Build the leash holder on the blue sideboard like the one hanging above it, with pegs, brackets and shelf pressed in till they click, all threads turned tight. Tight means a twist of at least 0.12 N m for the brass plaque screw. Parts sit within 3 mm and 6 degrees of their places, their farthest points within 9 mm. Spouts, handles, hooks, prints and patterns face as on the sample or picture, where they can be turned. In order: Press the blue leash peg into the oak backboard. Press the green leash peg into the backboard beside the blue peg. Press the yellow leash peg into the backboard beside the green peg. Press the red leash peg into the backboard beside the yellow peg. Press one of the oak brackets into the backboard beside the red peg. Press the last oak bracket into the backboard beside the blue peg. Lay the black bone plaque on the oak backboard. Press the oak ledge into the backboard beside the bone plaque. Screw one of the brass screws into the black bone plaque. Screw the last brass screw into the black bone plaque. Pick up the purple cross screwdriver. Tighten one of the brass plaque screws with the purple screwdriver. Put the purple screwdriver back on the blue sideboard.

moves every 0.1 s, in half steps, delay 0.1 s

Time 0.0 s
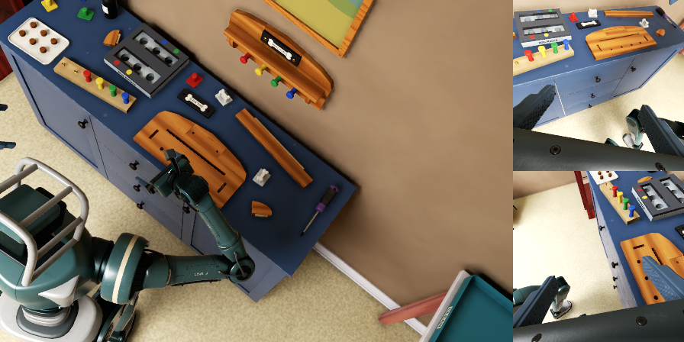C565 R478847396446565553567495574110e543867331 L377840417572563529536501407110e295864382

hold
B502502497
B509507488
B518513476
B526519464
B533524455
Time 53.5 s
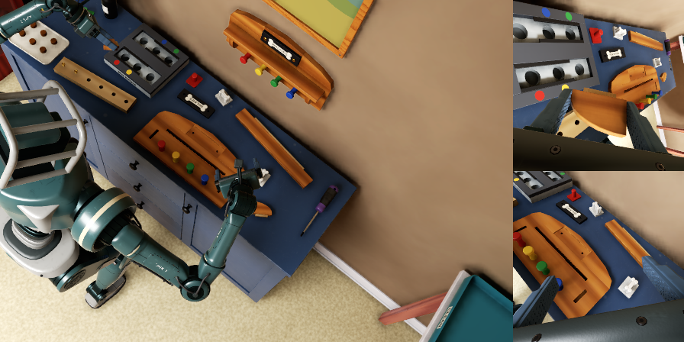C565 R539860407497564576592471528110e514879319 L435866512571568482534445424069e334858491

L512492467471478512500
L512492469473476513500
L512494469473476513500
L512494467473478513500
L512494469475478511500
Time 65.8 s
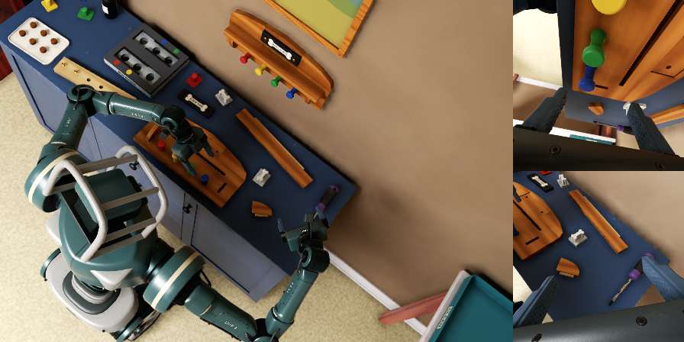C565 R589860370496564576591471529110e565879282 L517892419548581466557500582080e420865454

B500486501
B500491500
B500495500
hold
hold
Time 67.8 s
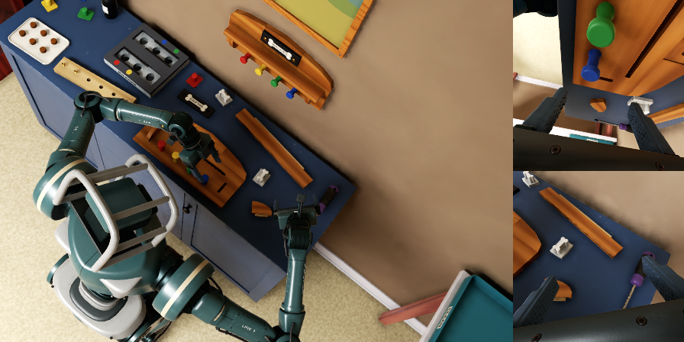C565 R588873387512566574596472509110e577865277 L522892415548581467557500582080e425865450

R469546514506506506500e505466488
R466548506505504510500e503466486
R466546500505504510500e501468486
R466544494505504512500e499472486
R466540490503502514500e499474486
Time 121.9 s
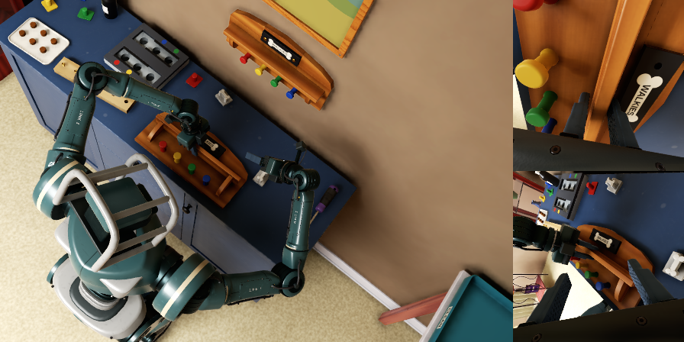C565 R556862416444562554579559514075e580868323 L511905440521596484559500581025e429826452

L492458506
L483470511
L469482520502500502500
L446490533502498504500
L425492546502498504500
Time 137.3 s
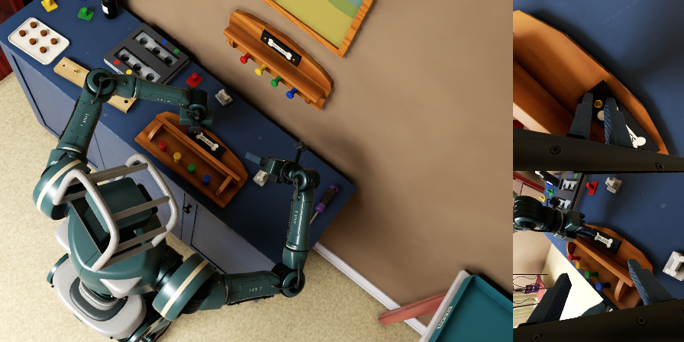C565 R556862416444562554579559514075e581867323 L507908459500600501599500515016e435835452

L502502498498390500500
L500502500500390500500e500492500
L500502500500390500500
L500502500500398498500
L500502500500438500500
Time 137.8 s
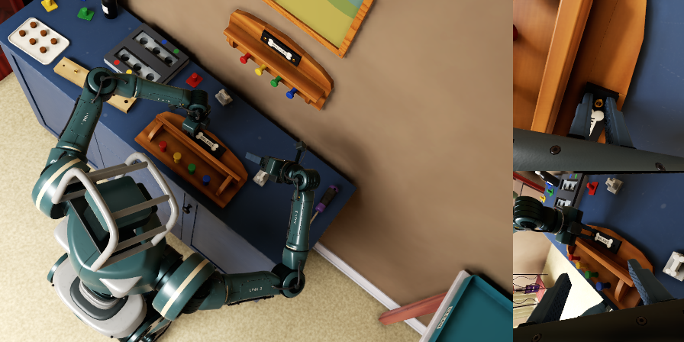C565 R556862416444562554579559514075e580866322 L507908459500600501538499592016e435833452

L500502500498478500500
hold
L502502500500500500484
hold
hold
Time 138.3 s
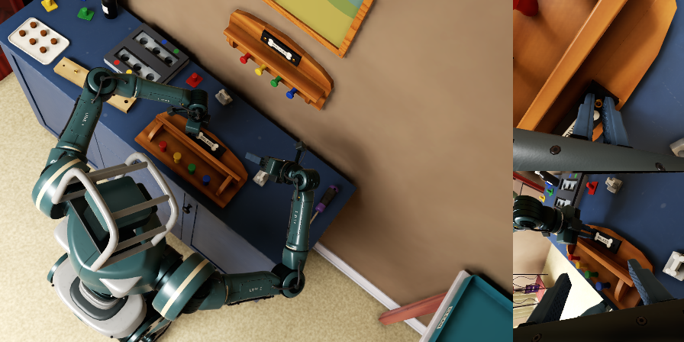C565 R556862416444562554579559514075e580866322 L507908459500600501520499598011e435833452

hold
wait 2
L500502500500548500500
L500502500500594500500
L500502500500610498500e500498500
L500502500500612498500
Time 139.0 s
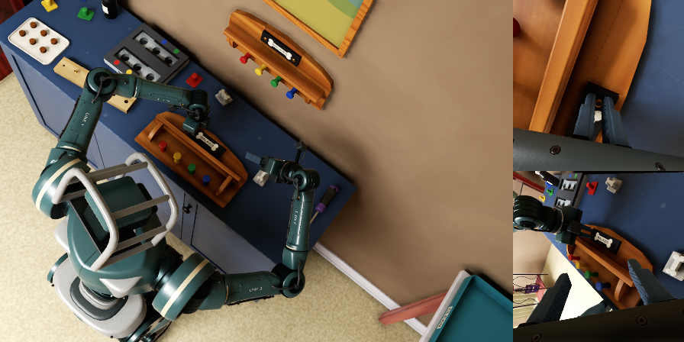C565 R556862416444562554579559514075e580866322 L507908459500600500552500586010e435834452

L500502500502614500500
L500502500502614500500
L500502500500612498500
L500502500500610498500
L502502500500612500500
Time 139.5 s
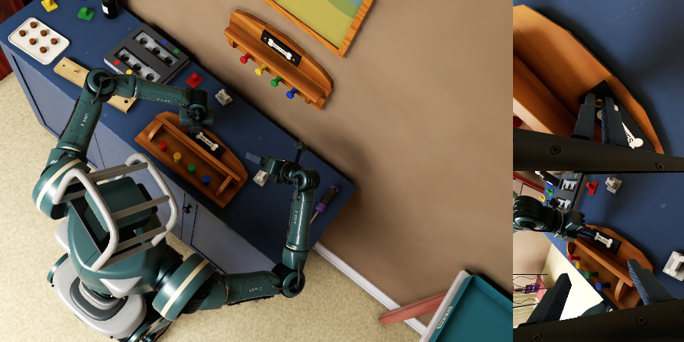C565 R556862416444562554579559514075e580867322 L507908459500600500600500499010e435835452

L502502500500612500500
L502502500500612498500
L502502500502612498500e498498500
L502502500502612498500
L502502500500612500500
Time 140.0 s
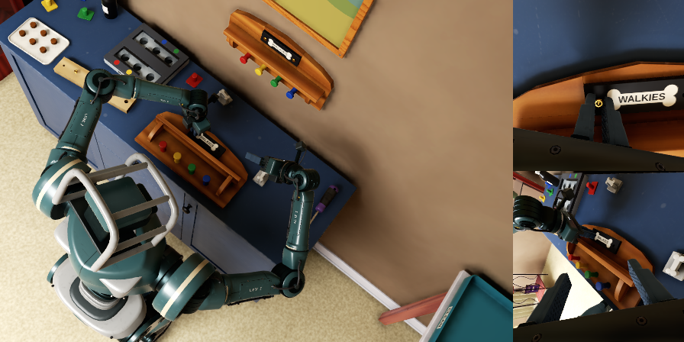C565 R556862416444562554579559514075e580867322 L507908459500600501550500413010e435836452

L502502500500614500500
L502502500500612498500
L502502498500610498500
L502502498500612498500e502498500
L502502498500612500500
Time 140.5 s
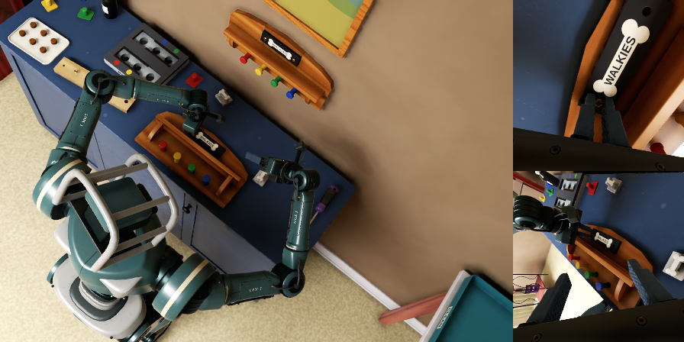C565 R556862416444562554579559514075e580867322 L507908459500600500450500413010e434837452

L502502498500612500500
L502502498500612498500
L502502498500612498500
L502502498500612498500
L502502498500612498500
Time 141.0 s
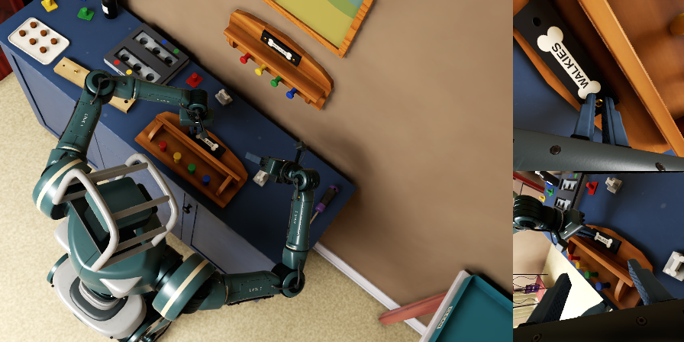C565 R556862416444562554579559514075e580867322 L507908459500600500400500500010e434838452

L502502498500612498500e502498500
L500502498500612498500
L500502498502612500500
L500502498500602500500
L500502498500564500500
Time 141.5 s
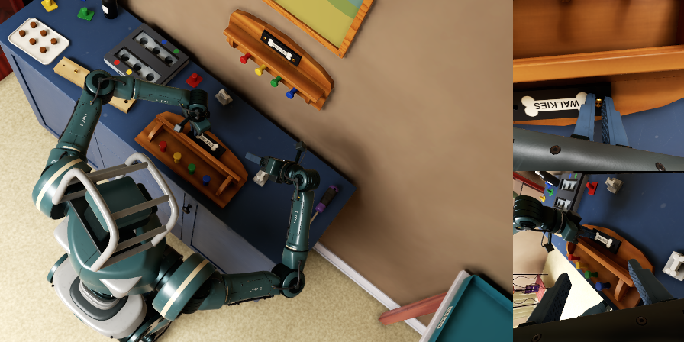C565 R556862416444562554579559514075e580867322 L507908459500600501450500587010e434838452

hold
L500502500500504500500
hold
hold
L500502498500500500510
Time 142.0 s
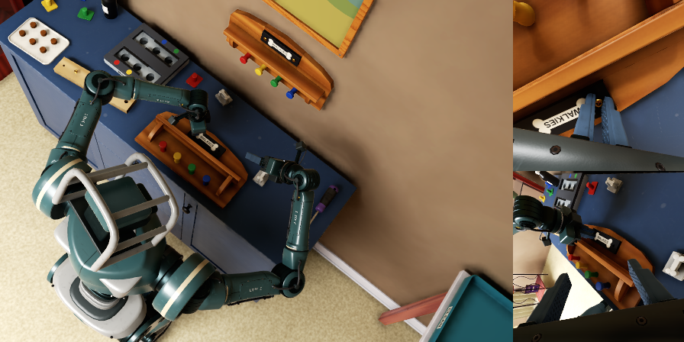C565 R556862416444562554579559514075e580867322 L507908459500600500477500597010e434839452

L500502498500500500506
hold
L500502504
L500502502500492500500
L500502502500452500500
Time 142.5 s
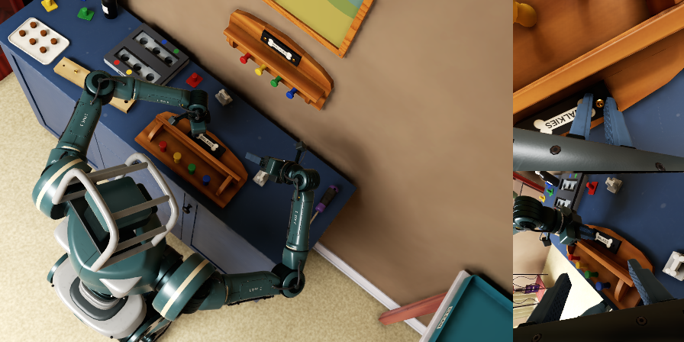C565 R556862416444562554579559514075e580867322 L507908459500600500476500597016e434839452

L500502502500410500500
L500502502500392500500
L500502500500390500500e498496500
L500502498498390500500
L500502500498390500500
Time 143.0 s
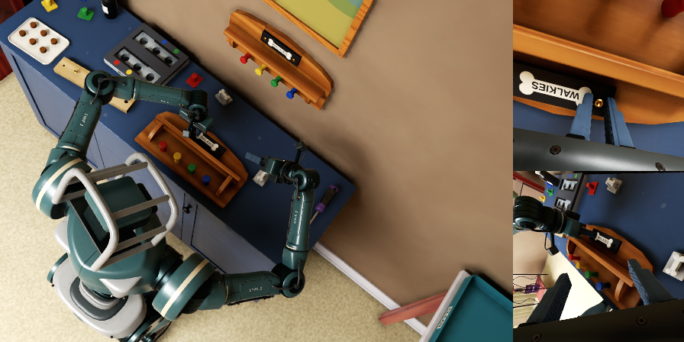C565 R556862416444562554579559514075e580866322 L507908459500600501411500545016e434838452

Re502500500 L500502500500390500500e500494500
L500502498500390500500
L500502496500390498500
L500502498500390498500
L500502500498392500500
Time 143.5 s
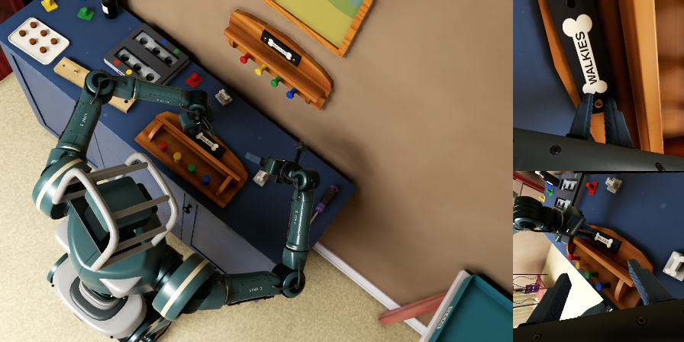C565 R556862416444562554579559514075e581866322 L507908459501600501416501446016e434837452

L502502500498390500500e500496500
Re498504502 L502502500500390500500
Re500506504 L500502500500390500500e502494500
L500502500500390500500
L500502500500390500500
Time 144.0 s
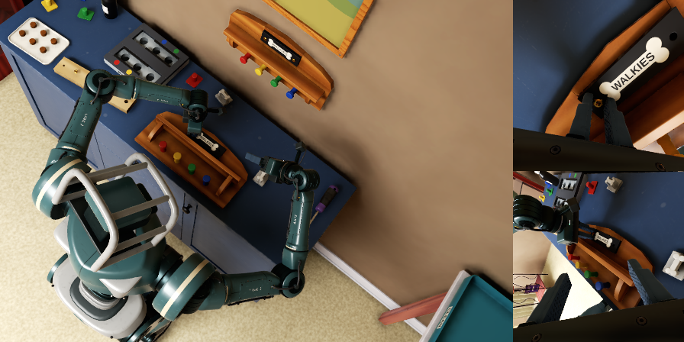C565 R556862416444562554579559514075e580867322 L507908459500600500505500400016e435837452

L500502500500390498500
L500502502500388498500
L498502500498390500500
L498502500498390500500e502494500
Re498504502 L500502500500390500500
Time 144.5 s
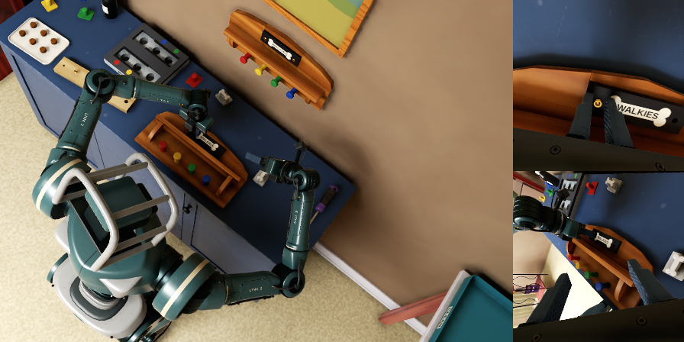C565 R556862416444562554579559514075e580867322 L507908459501600500589499454016e434836452

L500502498500392500500e506490498
L500502498498392500500
L502502498498390500500
L502502500500390500500
L500502500500390500500
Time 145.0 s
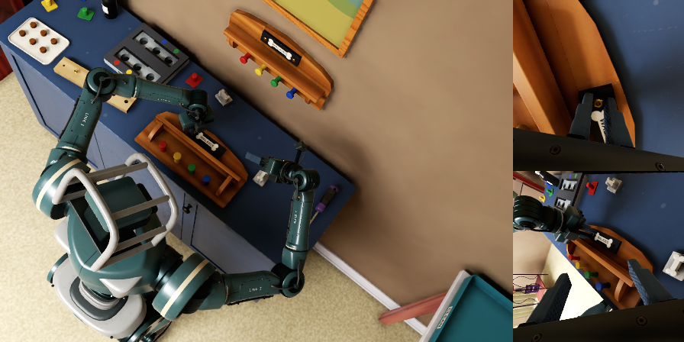C565 R556862416444562554579559514075e580867322 L507908459500600501584499553016e435834452

L500502498498390500500
L500502500498398498500
L500502502500436498495
L498502502500478500500
L500502500500496500496
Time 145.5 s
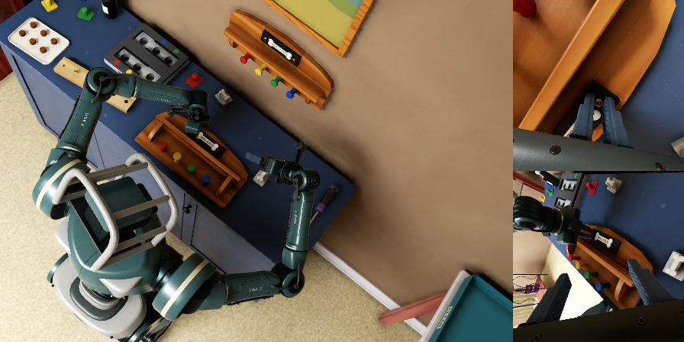C565 R556862416444562554579559514075e580867322 L507908459501600500521499598012e435833452

L500502500
L500502500500502500497
hold
L500502500500500500497
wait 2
L500502500500548500500
